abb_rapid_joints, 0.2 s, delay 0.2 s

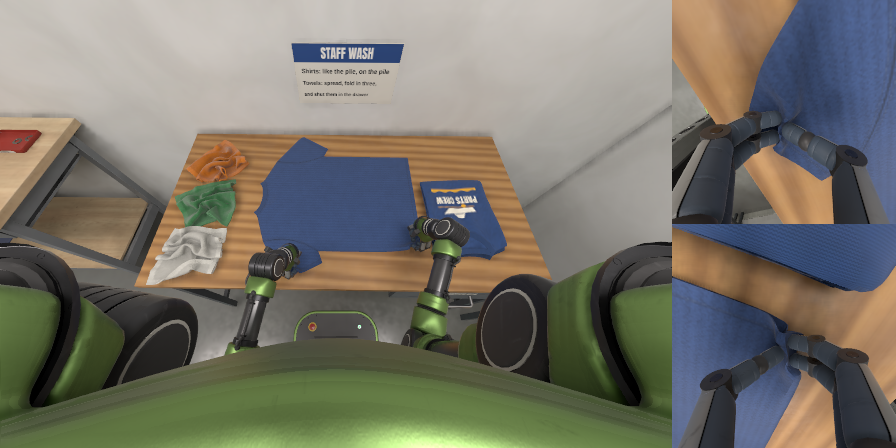R joints 23 -10 109 30 -72 130, 436 -313 836, 0 0 -100, -91 -41 0, 4, tips 0 -9 139, 12 12 143, -12 12 143. L joints -9 -29 123 13 -56 160, 333 159 835, -1 0 -100, 90 -43 -1, 1, tips 0 7 138, 12 -11 142, -12 -11 142. Torso joints 677. Base. Head 0 63. Camera 95 0 1663, 45 0 -89, 0 -100 0
T_ROB_R: MoveAbsJ [22.6,-10.3,109.3,29.6,-71.6,130.4], vmax, fine, tool0;
T_ROB_R: g_MoveTo 4.0;
T_ROB_R: Set_thumb [0.0,-8.7,139.2];
T_ROB_R: Set_index [11.5,12.4,142.6];
T_ROB_R: Set_middle [-11.5,12.4,142.7];
T_ROB_L: MoveAbsJ [-9.2,-29.4,123.2,12.8,-56.0,160.0], vmax, fine, tool0;
T_ROB_L: g_MoveTo 1.0;
T_ROB_L: Set_thumb [0.0,6.8,137.7];
T_ROB_L: Set_index [11.5,-11.2,141.9];
T_ROB_L: Set_middle [-11.5,-11.4,141.7];
Set_torso [677.3];
Set_base [0.0,0.0,0.0];
Set_head [-0.1,63.0];

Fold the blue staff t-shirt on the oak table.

T_ROB_R: MoveAbsJ [21.9,-9.8,108.9,29.2,-71.4,131.1], vmax, fine, tool0;
T_ROB_R: g_MoveTo 23.5;
T_ROB_R: Set_thumb [0.0,-21.7,145.2];
T_ROB_R: Set_index [11.5,20.3,146.6];
T_ROB_R: Set_middle [-11.5,20.3,146.7];
T_ROB_L: MoveAbsJ [-9.6,-28.6,122.8,12.5,-56.2,160.4], vmax, fine, tool0;
T_ROB_L: g_MoveTo 22.3;
T_ROB_L: Set_thumb [0.0,21.1,145.0];
T_ROB_L: Set_index [11.5,-20.0,146.2];
T_ROB_L: Set_middle [-11.5,-20.2,146.0];
